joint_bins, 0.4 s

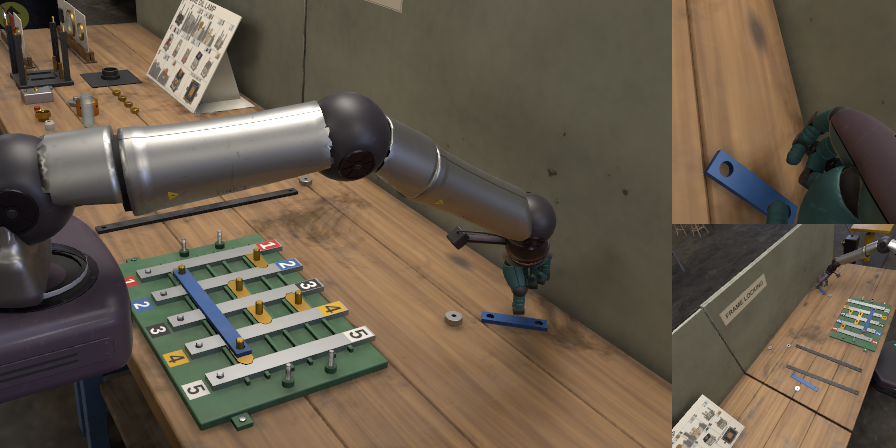R joints 16 83 21 38 15 36 -81, 794 -35 38, 13 -11 -99, 66 75 0, 20, tips 17 22 107, 17 71 108, 6 43 74, -10 40 66, -21 39 60. Torso joints 774. Base. Camera -36 -765 702, 48 75 -45, 86 -52 5

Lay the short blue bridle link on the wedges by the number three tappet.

126 146 130 113 128 127 122 53 128 128 128 128 128 128 128 128 128 128 128 128 128 128 128 128 128 128 128
